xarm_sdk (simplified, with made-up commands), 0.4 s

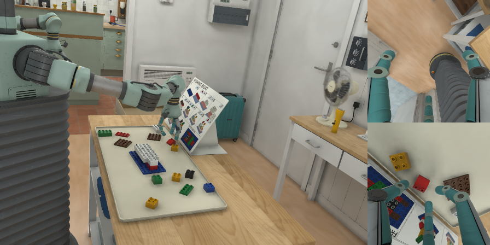R 607 -313 53, 0 0 -100, 17 99 0, 53, tips 0 -54 147, 21 12 149, -22 13 149. L 417 408 229, 0 0 -100, 70 -71 0, 142, tips 0 82 147, 71 -41 147, -71 -41 147. Base. Camera -472 -1247 648, 73 58 -35, 65 -75 12
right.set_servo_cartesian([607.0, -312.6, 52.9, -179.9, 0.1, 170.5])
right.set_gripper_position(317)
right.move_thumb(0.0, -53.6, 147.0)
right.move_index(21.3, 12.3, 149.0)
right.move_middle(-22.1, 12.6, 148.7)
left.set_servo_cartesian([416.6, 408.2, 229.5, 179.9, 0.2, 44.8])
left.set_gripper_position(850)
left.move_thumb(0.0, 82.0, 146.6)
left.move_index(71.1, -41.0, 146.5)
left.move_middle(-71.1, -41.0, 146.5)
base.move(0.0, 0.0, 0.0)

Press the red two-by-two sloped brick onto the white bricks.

right.set_servo_cartesian([607.8, -313.1, 43.6, -179.9, 0.1, 170.5])
right.set_gripper_position(222)
right.move_thumb(0.0, -53.4, 147.0)
right.move_index(11.9, 6.3, 146.4)
right.move_middle(-12.1, 7.1, 146.7)
left.set_servo_cartesian([416.7, 408.4, 229.3, 179.9, 0.3, 44.8])
